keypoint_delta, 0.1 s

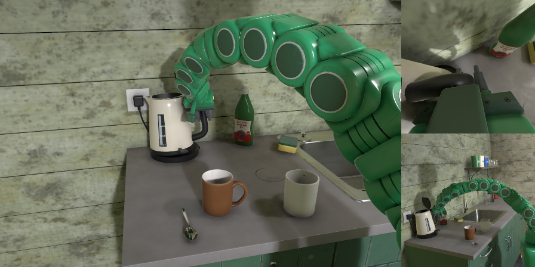R 7 327 1045, 16 75 65, 99 -9 -13, 28. Camera 466, -1 35 94, 100 2 0

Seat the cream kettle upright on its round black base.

R501497499523496497468503505
